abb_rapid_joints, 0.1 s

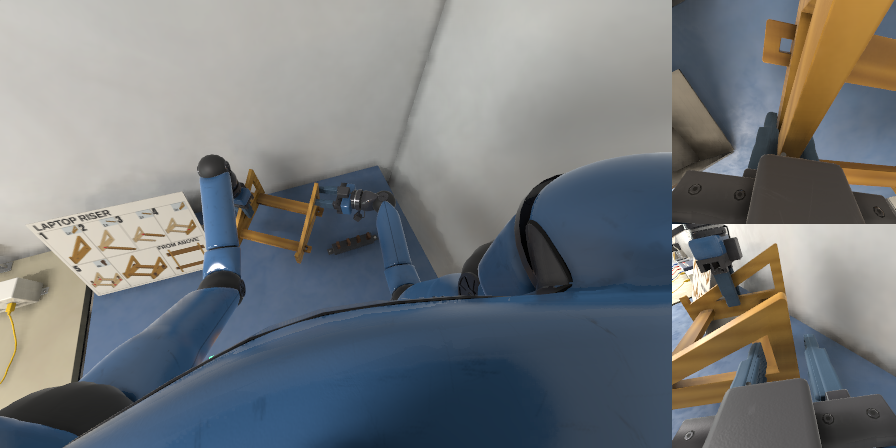R joints 12 1 90 77 -70 -85, 553 -109 169, 53 82 -20, 84 -54 1, 42. L joints -7 27 80 3 -109 -25, 583 146 141, -3 -5 -100, -53 -85 6, 16. Torso joints 724. Base. Camera 92 -20 851, 44 -14 -89, -31 -95 0
T_ROB_R: MoveAbsJ [12.2,1.0,90.1,77.0,-69.9,-85.1], vmax, fine, tool0;
T_ROB_R: g_MoveTo 42.3;
T_ROB_L: MoveAbsJ [-6.6,27.3,80.4,3.1,-109.1,-24.6], vmax, fine, tool0;
T_ROB_L: g_MoveTo 15.9;
Set_torso [724.4];
Set_base [0.0,0.0,0.0];

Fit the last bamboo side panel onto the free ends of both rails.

T_ROB_R: MoveAbsJ [12.4,0.8,90.3,77.1,-69.9,-85.2], vmax, fine, tool0;
T_ROB_L: MoveAbsJ [-6.4,27.5,80.3,3.9,-109.4,-24.6], vmax, fine, tool0;
T_ROB_L: g_MoveTo 0.2;
Set_base [-0.1,0.2,0.0];
